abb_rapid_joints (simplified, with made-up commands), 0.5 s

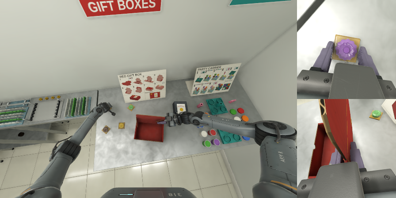R joints 59 48 -114 95 -6 21 41, 377 -83 1034, 1 85 -53, 100 -1 0, 19. L joints 22 29 -38 55 -18 -48 90, 539 404 881, 31 29 -91, 67 -74 0, 57. Torso joints 697. Base. Head 0 66. Camera 220 0 1807, 41 0 -91, 0 -100 0
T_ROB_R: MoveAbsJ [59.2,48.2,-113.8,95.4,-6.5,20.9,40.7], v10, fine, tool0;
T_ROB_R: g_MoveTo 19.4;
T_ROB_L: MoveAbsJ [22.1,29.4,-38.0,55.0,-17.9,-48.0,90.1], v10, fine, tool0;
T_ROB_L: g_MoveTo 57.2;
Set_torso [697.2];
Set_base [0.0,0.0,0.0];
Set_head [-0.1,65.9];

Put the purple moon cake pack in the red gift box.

T_ROB_R: MoveAbsJ [59.2,48.3,-113.8,95.6,-6.5,20.9,40.7], v10, fine, tool0;
T_ROB_R: g_MoveTo 19.1;
T_ROB_L: MoveAbsJ [5.4,35.0,-20.5,89.5,-43.7,-57.3,106.9], v300, fine, tool0;
T_ROB_L: g_MoveTo 52.7;
